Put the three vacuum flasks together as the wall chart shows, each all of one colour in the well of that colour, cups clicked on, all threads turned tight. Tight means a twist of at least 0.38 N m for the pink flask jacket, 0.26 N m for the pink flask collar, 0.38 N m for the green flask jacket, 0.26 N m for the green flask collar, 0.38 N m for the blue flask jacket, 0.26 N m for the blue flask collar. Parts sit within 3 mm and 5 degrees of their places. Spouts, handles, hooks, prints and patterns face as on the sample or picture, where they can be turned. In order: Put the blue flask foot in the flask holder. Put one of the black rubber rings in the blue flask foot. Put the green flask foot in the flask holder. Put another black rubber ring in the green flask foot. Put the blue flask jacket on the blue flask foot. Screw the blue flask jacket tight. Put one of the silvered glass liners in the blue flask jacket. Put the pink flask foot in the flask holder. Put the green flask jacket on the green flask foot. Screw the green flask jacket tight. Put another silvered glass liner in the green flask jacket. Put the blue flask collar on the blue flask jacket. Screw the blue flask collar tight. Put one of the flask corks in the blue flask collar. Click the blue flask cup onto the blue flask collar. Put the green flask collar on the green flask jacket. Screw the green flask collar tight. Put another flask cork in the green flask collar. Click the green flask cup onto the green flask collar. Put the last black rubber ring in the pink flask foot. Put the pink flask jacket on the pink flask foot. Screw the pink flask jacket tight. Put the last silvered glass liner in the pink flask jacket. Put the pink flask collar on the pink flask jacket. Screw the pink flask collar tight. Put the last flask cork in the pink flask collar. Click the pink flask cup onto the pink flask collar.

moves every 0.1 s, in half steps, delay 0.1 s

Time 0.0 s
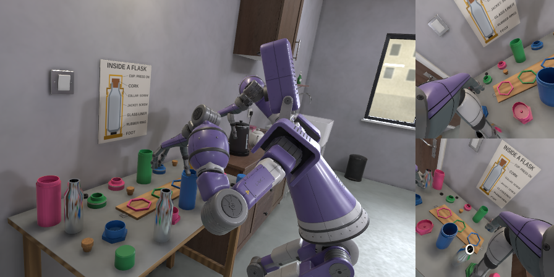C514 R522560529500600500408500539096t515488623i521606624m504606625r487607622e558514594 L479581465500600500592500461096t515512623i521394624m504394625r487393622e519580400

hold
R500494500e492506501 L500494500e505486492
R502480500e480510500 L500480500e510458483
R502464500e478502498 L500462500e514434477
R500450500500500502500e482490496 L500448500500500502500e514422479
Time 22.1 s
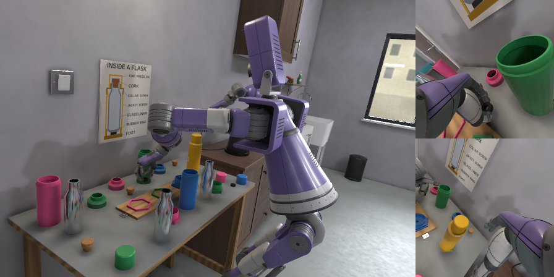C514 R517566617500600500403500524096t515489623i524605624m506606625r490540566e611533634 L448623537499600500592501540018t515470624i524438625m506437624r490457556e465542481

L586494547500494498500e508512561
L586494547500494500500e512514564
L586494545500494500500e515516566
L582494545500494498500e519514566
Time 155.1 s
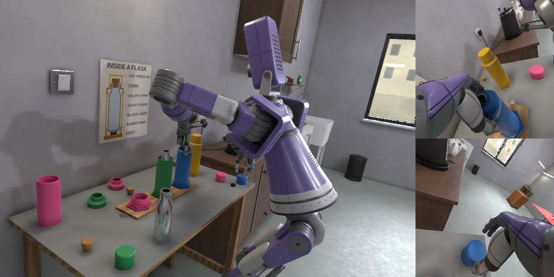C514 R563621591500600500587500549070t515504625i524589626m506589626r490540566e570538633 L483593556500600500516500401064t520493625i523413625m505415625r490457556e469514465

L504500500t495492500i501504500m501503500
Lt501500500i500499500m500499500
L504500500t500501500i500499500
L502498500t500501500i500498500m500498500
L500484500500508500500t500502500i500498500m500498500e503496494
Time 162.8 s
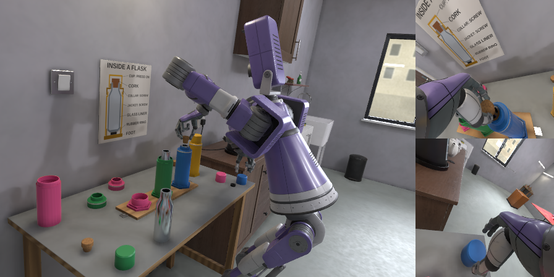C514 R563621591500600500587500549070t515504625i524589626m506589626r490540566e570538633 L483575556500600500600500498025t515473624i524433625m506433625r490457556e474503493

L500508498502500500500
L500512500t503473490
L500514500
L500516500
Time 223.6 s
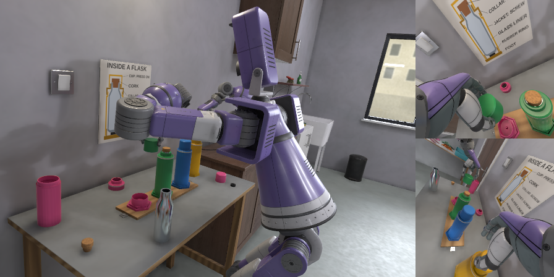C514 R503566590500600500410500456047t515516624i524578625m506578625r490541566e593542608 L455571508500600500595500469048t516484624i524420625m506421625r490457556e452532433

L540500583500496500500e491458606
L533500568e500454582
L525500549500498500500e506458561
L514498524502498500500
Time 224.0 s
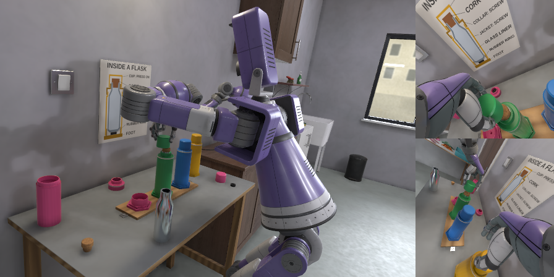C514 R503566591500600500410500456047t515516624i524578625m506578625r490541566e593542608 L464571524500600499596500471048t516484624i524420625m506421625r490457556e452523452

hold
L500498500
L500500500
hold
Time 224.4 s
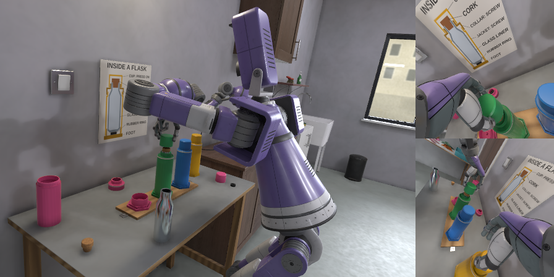C514 R503566590500600500410500456047t515516624i524578625m506578625r490541566e593542608 L465570526500600500596500472048t516484624i524420625m506421625r490457556e452523453

L502502498498500500500
L504504496498500502500t502463489e504486504
L504508496498500502500e504480502
L502510498e502488500
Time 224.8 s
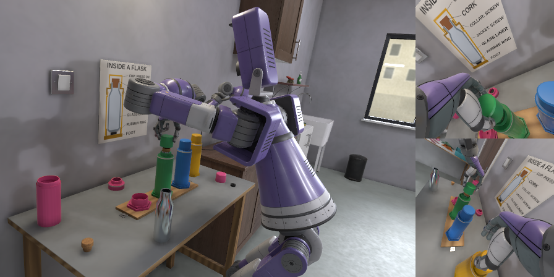C514 R503566591500600500410500456047t515516624i524578625m506578625r490541566e593542608 L465571526499600499596501472048t515484624i524420625m506421625r490457556e452520453

L500518500e500504502
L500524500e498510502
L500528500e498510502
L500530500
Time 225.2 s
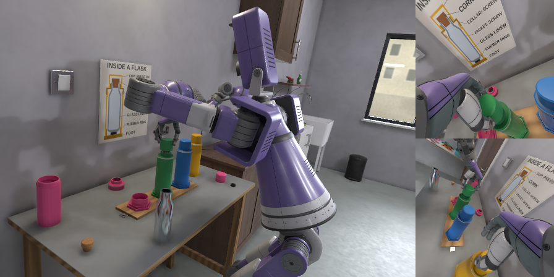C514 R503566591500600500410500456047t515516624i524578625m506578625r490541566e593542608 L465576525499600499596501472048t515484624i524420625m506421625r490457556e452522454

L500528500
L500526498
L500520500
L500518500
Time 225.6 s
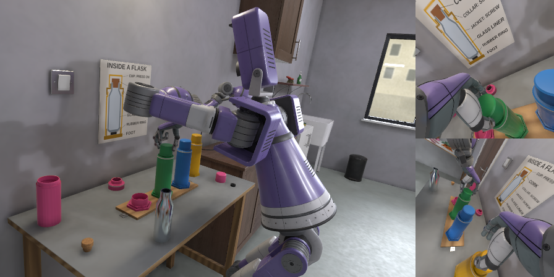C514 R503566590500600500410500456047t515516624i524578625m506578625r490541566e593542608 L465581526499600499596501472048t515484624i524420625m506421625r490457556e452525454

L500522500
L500526498
L500530498
L500534498
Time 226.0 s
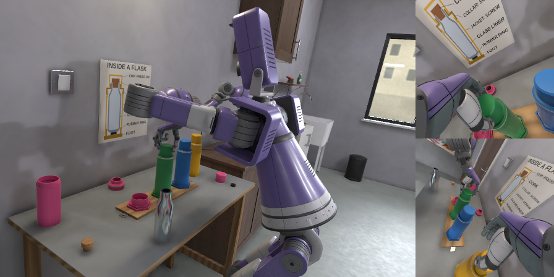C514 R504566590500600500410500456047t515516624i524578625m506578625r490541566e593542608 L465582526498600500596502472048t514484624i523421625m506422625r490457556e451526454

L500536498
L500536498
hold
hold
L502526496
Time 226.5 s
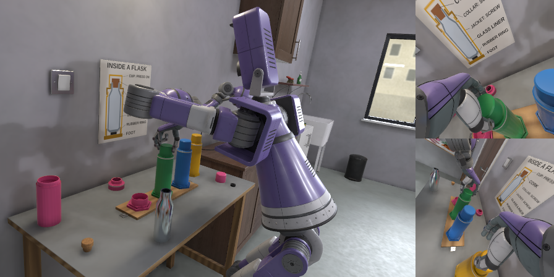C514 R504566590500600500410500456047t515516624i524578625m506578625r490541566e593542608 L465582526498600500596502473048t513485624i523422625m506422624r490457556e451526454

L502518496
L500508498
L502498498
L502494498
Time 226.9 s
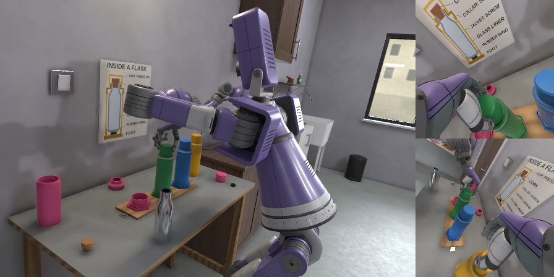C514 R503566591500600500410500456047t515516624i524578625m506578625r490541566e593542608 L465582526499600499596501472048t513485624i523421625m506422625r490457556e451526454

L502490498
hold
hold
hold
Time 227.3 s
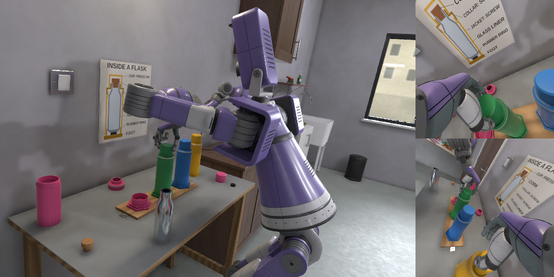C514 R503566591500600500410500456047t515516624i524578625m506578625r490541566e593542608 L465581525499600499596501472048t514485624i524421625m506422625r490457556e451525454

L500500502
L500504502t503470493i499514498m500514496
L500502500t501490499i500505500m500505499
Lt500501500i500499500m500499500
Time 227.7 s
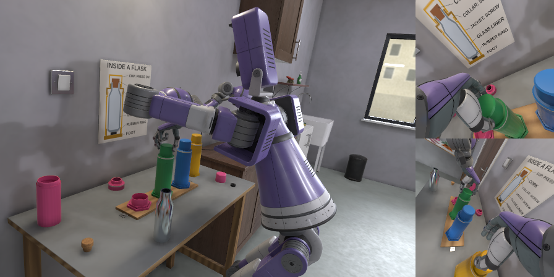C514 R503566591500600500410500456047t515516624i524578625m506578625r490541566e593542608 L465581526499600499596501472049t514486624i524421625m506422625r490457556e451526454

Lt500501500m500499500
L500496500500502500500t500501500i499498500m500498500
L500478500500514500500t500502500i500498500m500498500e502480482
L502458500500528500500t500506500i500495500m500495500r500501502
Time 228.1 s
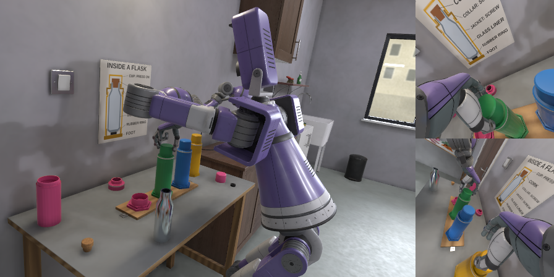C514 R503566591500600500410500456047t515516624i524578625m506578625r490541566e593542608 L465579526499600499595501468054t514488624i523418625m506419625r490457556e452524453

L510436503500534498500t500510500i500490500m500490500r500501505
L519420512500536498500t501496500i500503500m500503500r500502510
L541434528500534500500t501490500i500509500m500507500r500502508
L566456543500534500500t501488500i500512500m500512500e510468541
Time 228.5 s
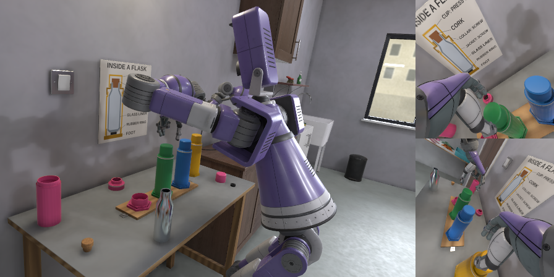C514 R503566590500600500410500456047t515516624i524578625m506578625r490541566e593542608 L470565528499600500583501445055t515488625i524418625m506418625r490460565e453517449

L581490551500534498500t500496500i500502500m500502500e508484559
L585516553500536498500t501485497i499507499m500507498r500500498e509498569
L581534553500534500500t500498500i500503500m500502500r500500501
L579542550500534500500t501491498i500507499m500507499r500500499
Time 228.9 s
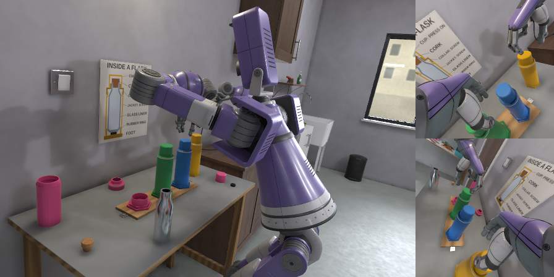C514 R503566590500600500410500456047t515516624i524578625m506578625r490541566e593542608 L488566540499600499566500425035t516476623i523426625m506426624r490460565e455515464

L579544550500534498500t499505501i501499500m500499501r500500501
L581546551500536498500m500499501
L579546550500534498500i500498501e519528568
L579546550502534498500e525522567
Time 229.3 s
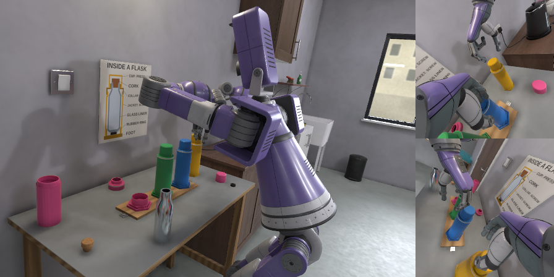C514 R503566591500600500410500456047t515516624i524578625m506578625r490541566e593542608 L505576551499600499545499411040t515480624i524425625m506426625r490460566e459521480

L579546550502534500500t500501500
L579548550500536500500
L577546548500534498500
L577546548502534498500e534552556
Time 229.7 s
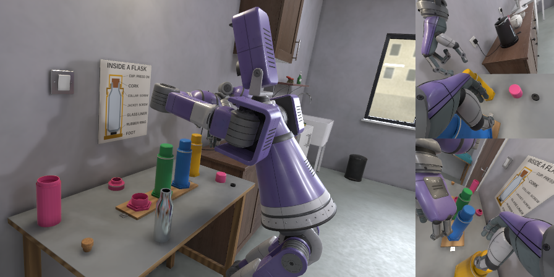C514 R503566591500600500410500456047t515516624i524578625m506578625r490541566e593542608 L523586561499600499520499402040t515481624i524426626m506425626r490460566e466528494

L575550548502534498500e533584548
L572556546500534498500e538608540
L566564543500534498500e543616529
L562574541502536500500e548620519
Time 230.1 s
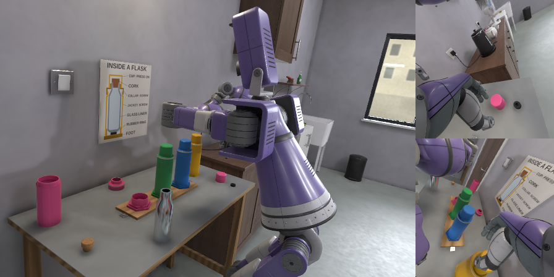C514 R503566591500600500410500456047t515516624i524578625m506578625r490541566e593542608 L539598571500600499494499400041t515481624i524426626m506425626r490460566e475548504

L551582533502534500500e548614505
L543590529502534498500e549612493
L530590521502534498500e548602481
L521592512500534500500e547592475
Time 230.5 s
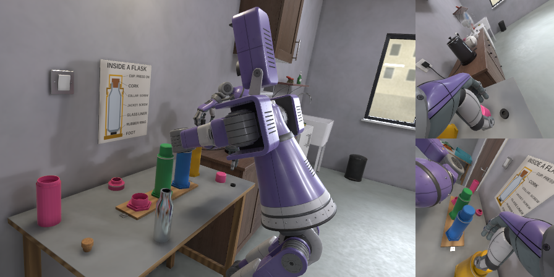C514 R503566591500600500410500456047t515516624i524578625m506578625r490541566e593542608 L549617578500600500468500405041t515481624i524426626m506425626r490460566e485571503

L511580507500534500500e534566477
L504558502500532500500e520538484
L500532500500520500500e509520491
hold
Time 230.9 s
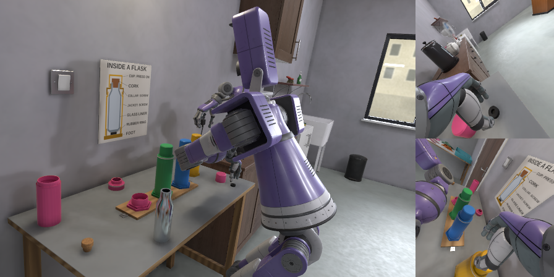C514 R503566591500600500410500456047t515516624i524578625m506578625r490541566e593542608 L550629579500600499449499414041t515481624i524426626m506425626r490460566e491581500

hold
hold
L500510500t500499500
L500520498502502500500t500497500i500503500m500503500
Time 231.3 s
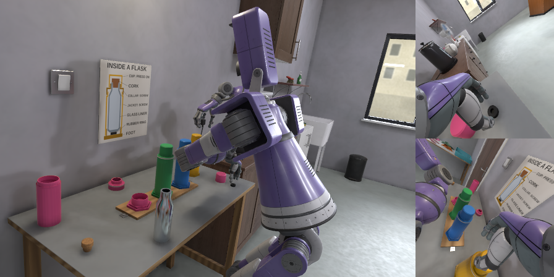C514 R503566591500600500410500456047t515516624i524578625m506578625r490541566e593542608 L550630579500600499449499414040t515481624i524426626m506425626r490460566e491582500

L502526498i500502500m500502500
L500526498t501493499i500504499m500504499r500500498e513520489
L500522500t500496500i500505500m500504500r500500501
L500518500t500496500i500505500m500505500r500500501
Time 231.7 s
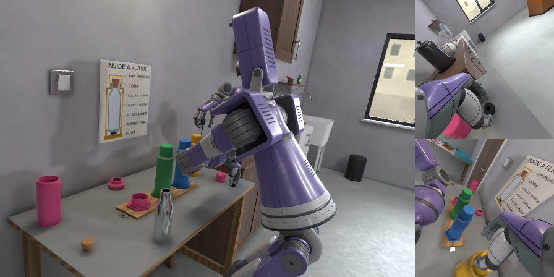C514 R503566590500600500410500456047t515516624i524578625m506578625r490541566e593542608 L550636578500600500448500415031t515475624i524430625m506429625r490460565e493585498

L500510500i500504500m500504500r500500501
L500506498t500497500i500505500m500505500
Lt500496500i500505500m500505500
L500506500i500505500m500505500
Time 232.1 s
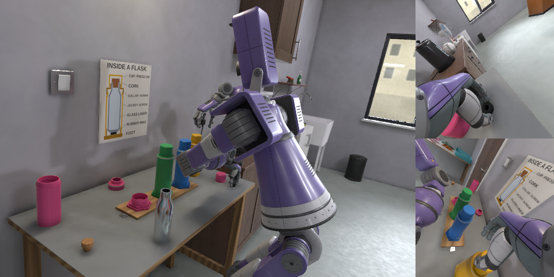C514 R503566590500600500410500456047t515516624i524578625m506578625r490541566e593542608 L551636578500600500448500415024t515475624i524435626m506435625r490460566e493585498

Lt501500500i500501500m500505500
Lm500505500
Lt501496499i500502499m500501499
Lt501491499i499505499m500502499r500500498
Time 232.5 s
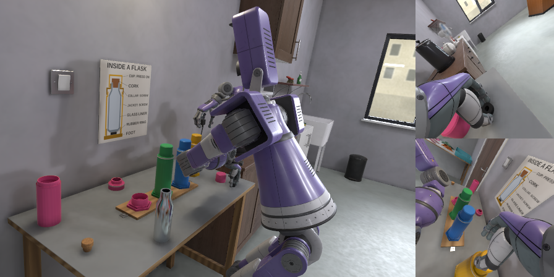C514 R503566590500600500410500456047t515516624i524578625m506578625r490541566e593542608 L551636579500600500448500415023t515476624i524437625m506439626r490460566e494585498

Lt501485497i499507498m500504498r500500497
Lm500505498r500500497
Lt501485497m500505498r500500497
Li499506499r500500497
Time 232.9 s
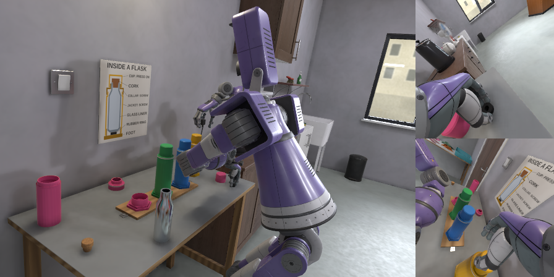C514 R503566590500600500410500456047t515516624i524578625m506578625r490541566e593542608 L551636578500600500448500415019t514473624i524439625m506439625r490460563e494585498

Lm500505498r500500497
L498502500i499507498r500500497
L498496500500496500500
L498488500500484500500m499506498r500499497
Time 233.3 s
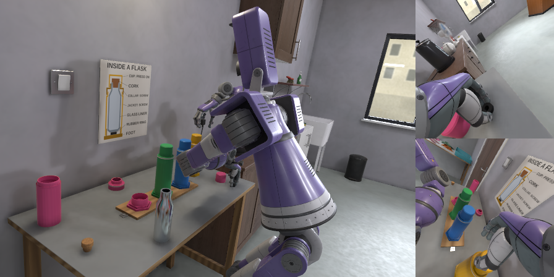C514 R503566591500600500410500456047t515516624i524578625m506578625r490541566e593542608 L550636578500600500449500414018t514472624i524439625m507439625r490460559e493585498

L498480496500472500500
L490474483500464500500
L479470468500462500500r500499499
L469472453500462500500
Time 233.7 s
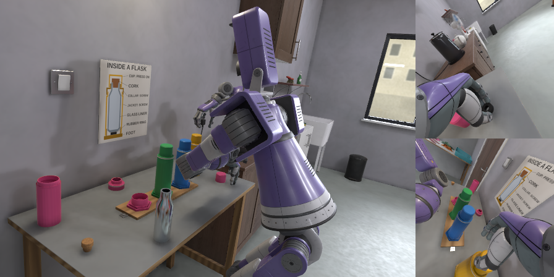C514 R503566591500600500410500456047t515516624i524578625m506578625r490541566e593542608 L548631575500600500471500404017t514472624i524439625m506440625r490459557e493589494

L464478444500464500500
L460484440500464500500r499499499
L460490438500464500500e479518450
L460492438500464500500
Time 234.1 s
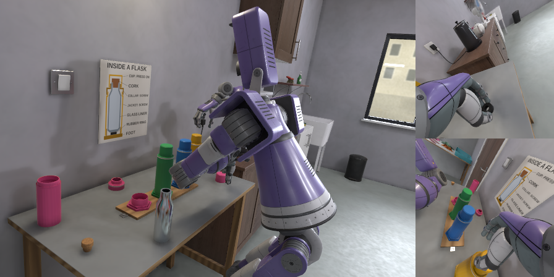C514 R503566590500600500410500456047t515516624i524578625m506578625r490541566e593542608 L540627562501600501498501400017t514472624i524439625m506440625r489457556e488593483

L458494435498464502500
L458496435498464502500
L458498435498464500500
L458498437498464500500e491512451
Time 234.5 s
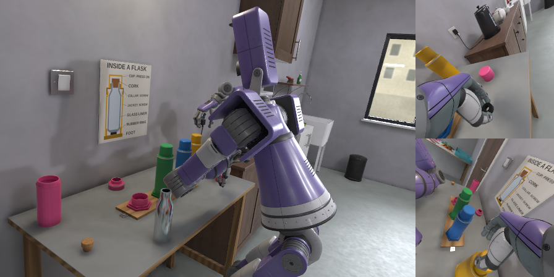C514 R503566591500600500410500456047t515516624i524578625m506578625r490541566e593542608 L531625548501600501525501403017t514472624i524439625m506440625r489457556e486598471

L456496437498464502500
L454496439498464502500
L454498443498464500500
L451498445498464500500e495504451
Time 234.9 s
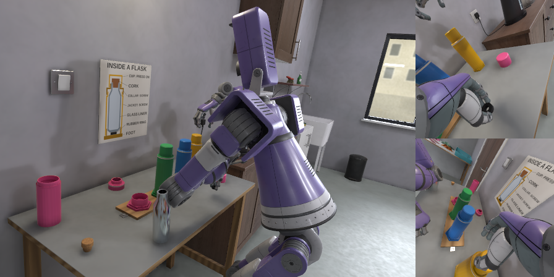C514 R503566591500600500410500456047t515516624i524578625m506578625r490541566e593542608 L521624535501600501551500414017t514472624i524439625m506440625r489457556e485600460

L447498446500464500500e491500453
L445496448500464502500e491498453
L443496450498464502500e495498455
L440496454498462500500e494496457
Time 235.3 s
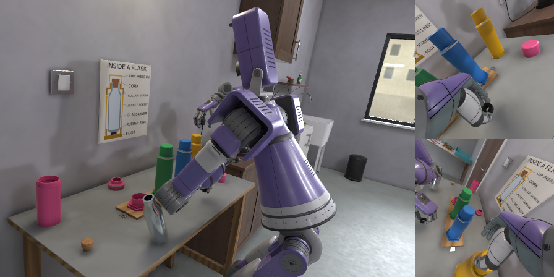C514 R503566591500600500410500456047t515516624i524578625m506578625r490541566e593542608 L509623524500600501572500431017t514472624i524439625m506440625r489457556e483599449

L440498458498464500500e494494459
L436496459500464500500e494492461
L437496463500464502500e494492465
L433496463498462502500e493490469
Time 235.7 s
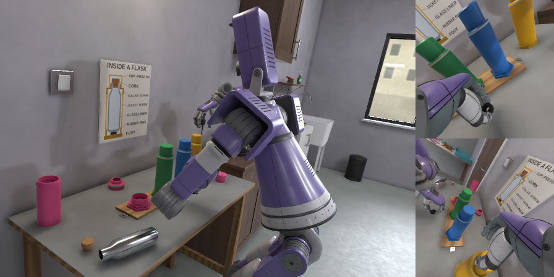C514 R503566590500600500410500456047t515516624i524578625m506578625r490541566e593542608 L495623515500600501588500453017t514472624i524439625m506440625r489457556e482598440

L433496467500466500500e491488471
L431498469500474500500e486482464
L430496473500484500500
L430494475
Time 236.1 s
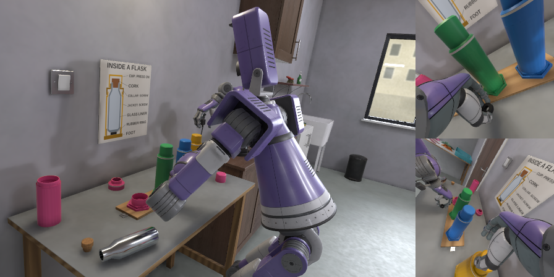C514 R503566591500600500410500456047t515516624i524578625m506578625r490541566e593542608 L480622508501600501596500472017t514472624i524439625m506440625r489457556e479594432

L428496473500498502500
L428496473
L430496475
L430496475
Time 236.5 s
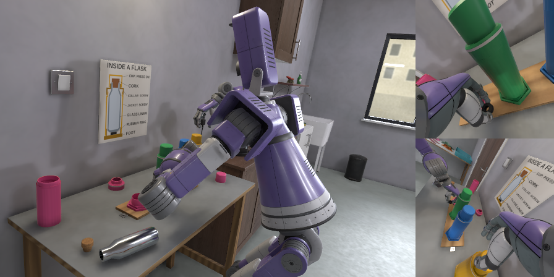C514 R503566590500600500410500456047t515516624i524578625m506578625r490541566e593542608 L465621503500600501596500472017t514472624i524439625m506440625r489457556e475586422

L432496475e484458460
L438496476
L444496478
L455496483
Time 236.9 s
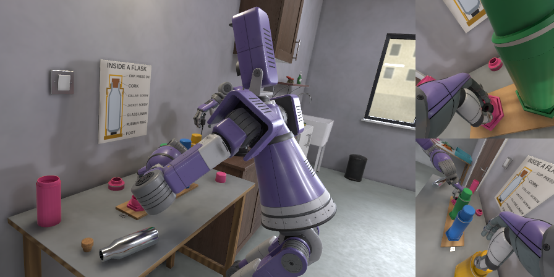C514 R503566591500600500410500456047t515516624i524578625m506578625r490541566e593542608 L451620497500600500596500472017t514472624i524439625m506440625r489457556e473578414

L469496489
L483500494
hold
hold
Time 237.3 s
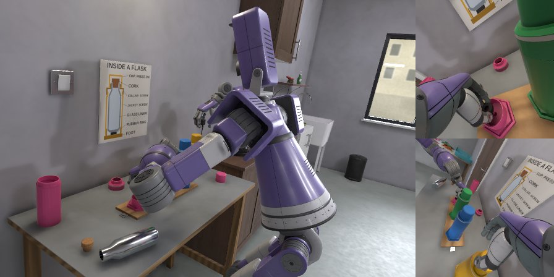C514 R503566591500600500410500456047t515516624i524578625m506578625r490541566e593542608 L447620496500600501596500472017t514472624i524439625m506440625r489457556e472577413

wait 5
L502508502
L500514500
L500520500
L500520498
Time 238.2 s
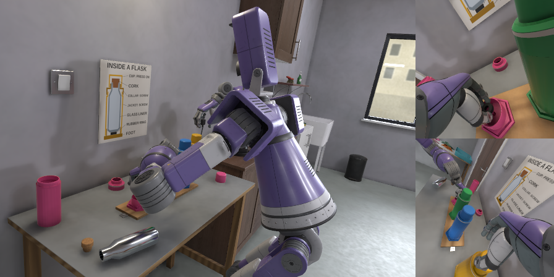C514 R503566591500600500410500456047t515516624i524578625m506578625r490541566e593542608 L447622496500600501596500472017t514472624i524439625m506440625r489457556e473578413

L500518500
L500514500
L500510500
L500506500t501491498i499505499m500503499
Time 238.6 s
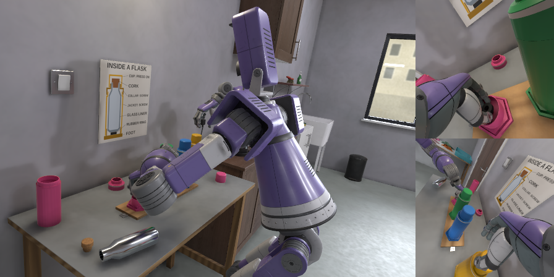C514 R503566591500600500410500456047t515516624i524578625m506578625r490541566e593542608 L447625496500600501596500472017t514472624i524439625m506440625r489457556e474579413

Lt500497499i500502499m500501499
Lt500501500i500499500m500499500
Lt500501500i500499500m500499500
Lt500501500i500498500m500498500
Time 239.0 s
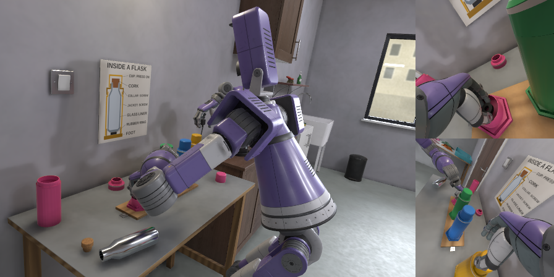C514 R503566591500600500410500456047t515516624i524578625m506578625r490541566e593542608 L447626496500600501596501472020t514474625i524438625m506439625r489457556e474579413

Lt500502500i500498500m500497500
Lt500503500i500496500m500495500
L500502500t500504500i500497500
Lt500505500m500495501
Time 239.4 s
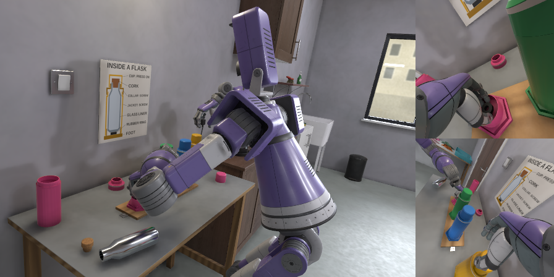C514 R503566591500600500410500456047t515516624i524578625m506578625r490541566e593542608 L447626496500600501596500472023t514474624i524435625m506438624r489457556e474579413

Lm500494502
Lt500506500
L500494500m500493502
L500484500t500507501
